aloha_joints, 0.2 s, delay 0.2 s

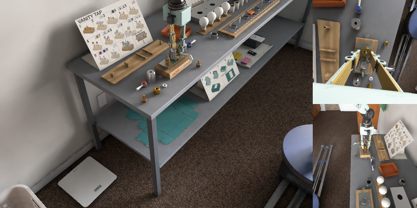R joints -26 52 81 0 47 -63, 849 403 914, 0 -1 -100, -100 0 0, 41. Torso joints 151. Base. Camera -36 1519 1842, 50 -52 -69, -75 -66 -5
[-0.459, 0.913, 1.412, -0.007, 0.823, -1.104, 0.23, 0.151, 0.000, 0.000, 0.000]

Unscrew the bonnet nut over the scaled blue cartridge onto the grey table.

[-0.446, 0.898, 1.446, -0.002, 0.795, -1.121, 0.16, 0.151, 0.000, 0.000, 0.000]
